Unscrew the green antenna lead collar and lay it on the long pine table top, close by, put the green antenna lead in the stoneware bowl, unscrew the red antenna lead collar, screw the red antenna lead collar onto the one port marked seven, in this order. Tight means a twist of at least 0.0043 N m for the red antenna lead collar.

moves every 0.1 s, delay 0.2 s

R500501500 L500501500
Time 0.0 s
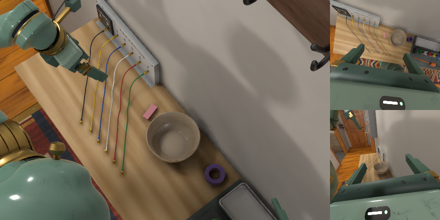C565 R542757309467506594592479534110e516792212 L457744393540590518560489421110e376736388

hold
L502502499500502500500
L506505499500505500500
L510507499500508499500
L513509498500511498500
L517512496500514497500
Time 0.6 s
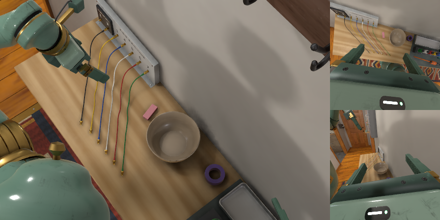C565 R542757309467506594592479534110e516792212 L460745393541590515555489417110e376736388

L521515495500516496500e500498501
L524516493499518494500e501497501
L526518490498519492500e502499501
L529520487497519490500e503499502
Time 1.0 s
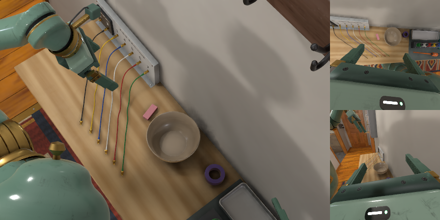C565 R542757309467506594592479534110e516791212 L467750391547588506537487408110e377736388

L530520485497519488500e501500501
L530520483496518486500e502502501
L530520483495515484500e502503501
L529521484494512483500e502503501
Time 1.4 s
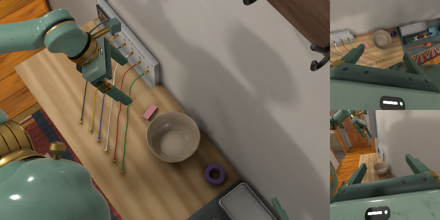C565 R542757309467506594592479534110e516792212 L481759385560579486505479402110e378735389

L527520487494508482500e501503500
L523520491495504481500e500502499
L519521496496500482500e498504498
L516523501497495483500e500502499
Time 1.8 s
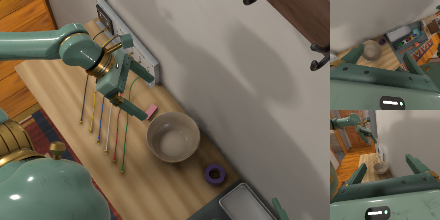C565 R542757309467506594592479534110e516792212 L491767380573563472487473405110e379736390

L512526507498492485500e499502499
L505529513500489488500e499500499
L499531517503486490500e498499499
L493533520505485493500e499498499
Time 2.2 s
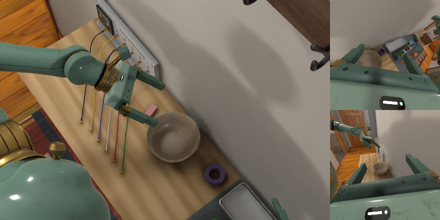C565 R542757309467506594592479534110e516791212 L497779382588542479490473404110e379737389

L488534521506484496500e499497501
L483534522507484499500e501494502
L479534522508485501500e500494502
L477531519509487502500e499495501
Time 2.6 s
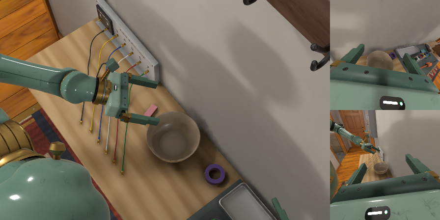C565 R542757309467506594592479534110e516792212 L493791389593537500507481402110e378738389

L476527517508489503500e499495501
L478523514507491504500e499495501
L481518511507492504500e500496501
L485513508506494504500
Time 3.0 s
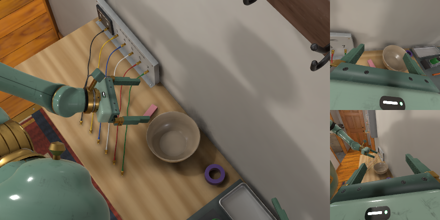C565 R542757309467506594592479534110e516792212 L482804398589539522526494404110e378737389

L490510505503496503500
L495506503501498501500
hold
hold
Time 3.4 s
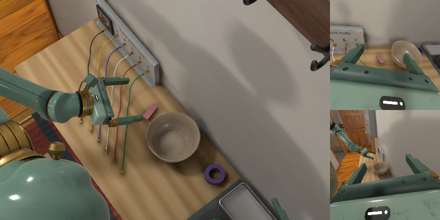C565 R542757309467506594592479534110e516791212 L478808400586541530532501405110e377737388

hold
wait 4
L500502502501499502500
L501504505501497504480
L501505511501495507500
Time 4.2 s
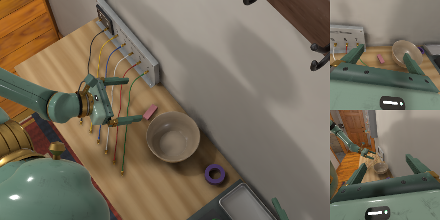C565 R542757309467506594592479534110e516791212 L478808401586541531533502406110e377737388

L501506515502493510470
L501507519502491514500
L501508521502490516480
L501509522503489516500
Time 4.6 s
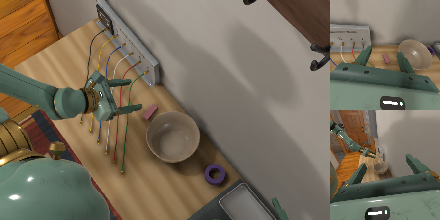C565 R542757309467506594592479534110e516791212 L478810407575552540542509410071e379738390

L500510522503489516481
L500510521502490516500
L500509521502490516487
L502511521502491513500
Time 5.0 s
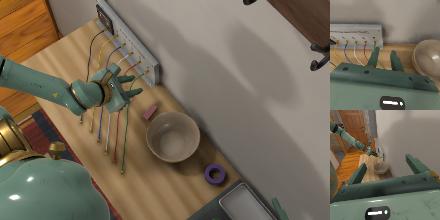C565 R542757309467506594592479534110e516791212 L479814416555565552551524417032e385745391

L505514520501493510500
L506515517501496506500
L506514514501498503500
L505512510
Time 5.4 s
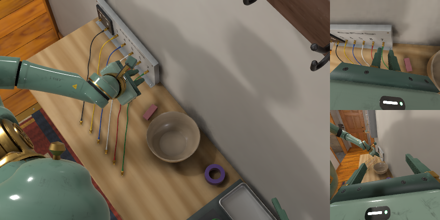C565 R542757309467506594592479534110e516791212 L481819424539572558554533423019e392753391

L504509507500499500497
hold
hold
hold
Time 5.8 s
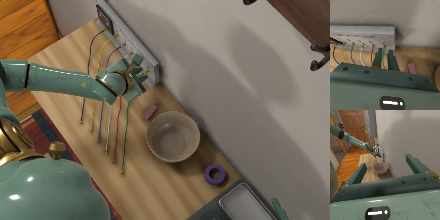C565 R542757309467506594592479534110e516791212 L483822428537572559555534424016e395756390

L500501500
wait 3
L499510504500499500496
L498519508
L500518509
